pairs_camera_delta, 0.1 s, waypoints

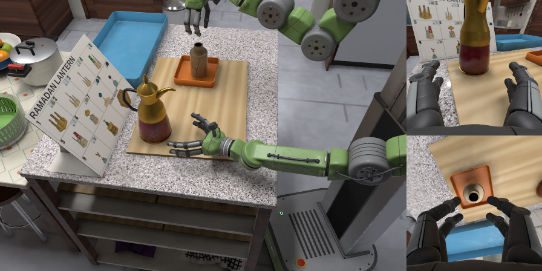R -20 -406 1214, 2 66 75, -40 69 -60, 47, tips 18 -31 147, 18 31 146, -18 31 146, -18 -31 147. L -63 -8 1075, -85 -27 45, 50 -66 56, 126, tips 19 72 147, 18 -72 147, -18 -72 147, -18 72 147. Base. Camera 879, -2 -66 -75

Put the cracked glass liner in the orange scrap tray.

done
